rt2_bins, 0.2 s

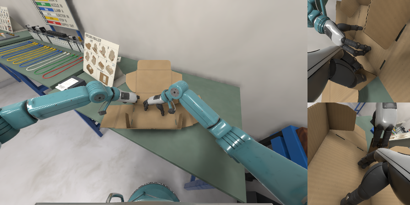R 529 -1 815, 1 1 -100, 38 93 2, 92, tips 15 -9 124, 21 99 126, 5 97 124. L 575 124 859, 60 1 -80, -2 100 0, 0, tips 15 -40 124, 22 -52 125, 4 -53 125. Base. Head 0 49. Camera 168 0 1302, 66 0 -75, 0 -100 0

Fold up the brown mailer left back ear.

0 128 128 128 128 128 128 20 128 128 128 128 128 128 128 128 128 128 128 128 128 128 128 254 126 136 130 129 122 130 128 125 129 128 128 128 128 128
